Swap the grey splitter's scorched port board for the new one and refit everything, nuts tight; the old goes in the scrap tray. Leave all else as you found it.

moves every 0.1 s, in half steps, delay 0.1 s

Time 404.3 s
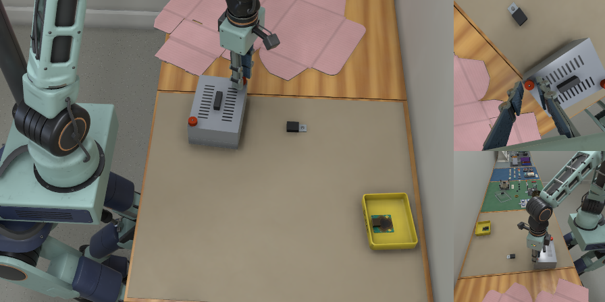C555 R501767494500600500471500404029e432652462

R500500500500394500500
R500500500500396500500
R500500500500394500500
R500500500500394500500
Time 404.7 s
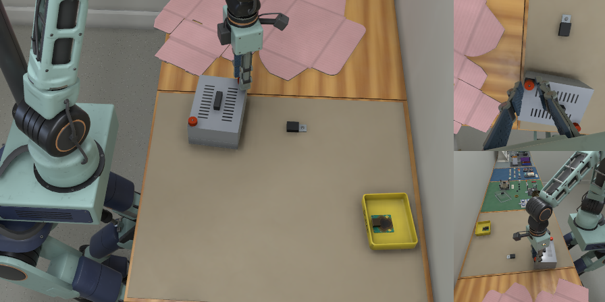C555 R501767494500600500548501412029e434652459

R500500500500396500500
R500500500500394500500
R500500500499394498500
R500500500499394498500
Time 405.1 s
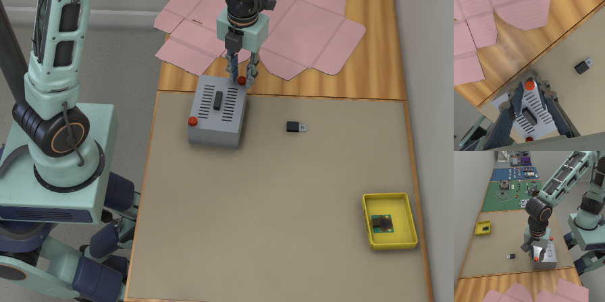C555 R501767494500600500596500473029e435652457

R498500501500396500500
R500500500498396501500e503500498
R500500500500400500489
R500500500500432500500
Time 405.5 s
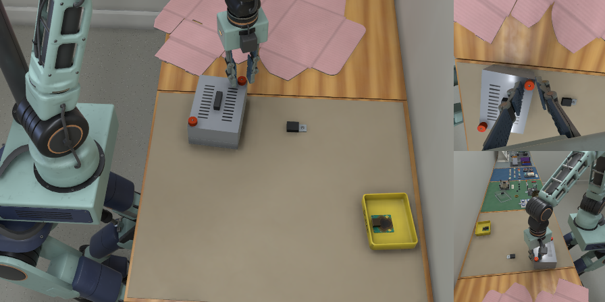C555 R501767494500600500583500556029e436652456

R500500497500472500500
R500500500500530500500
R500500500500580500500
R500500500500602500500
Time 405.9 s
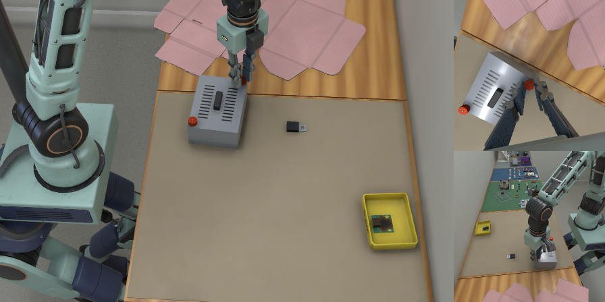C555 R501767494500600500586500551020e436652456

R500500500500606500500
R500500500500606500500
R500500500500604500500
R500500500500604500500e491502514
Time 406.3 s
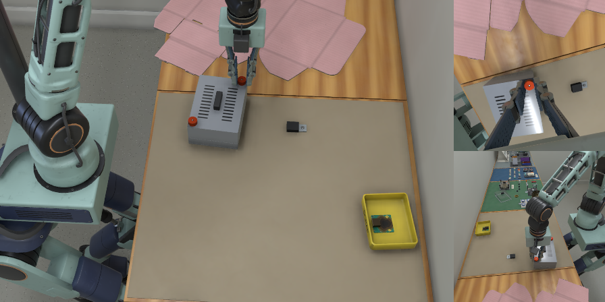C555 R501767494500600500597500475020e435652458

R500500500500606500500
R500500500500606500500
R500500500502606499500
R500500500502606499500
